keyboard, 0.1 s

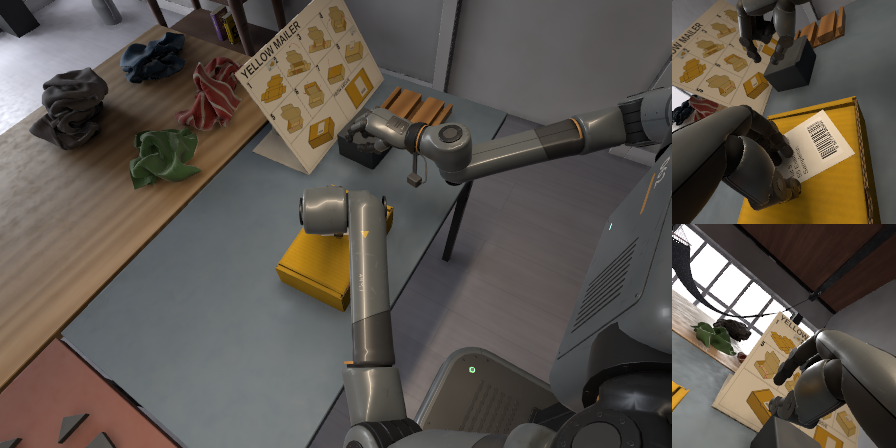R -13 651 647, -56 74 38, -61 -67 42, 5, tips 17 31 124, 25 62 125, 6 44 74, -13 40 66. L -63 705 464, -1 100 -2, 9 -1 -100, 26, tips 16 -25 124, 25 -67 124, 6 -67 124, -15 -69 121. Base. Camera 794, -8 83 55, 100 10 0

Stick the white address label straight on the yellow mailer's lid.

L> d7 r3 s4
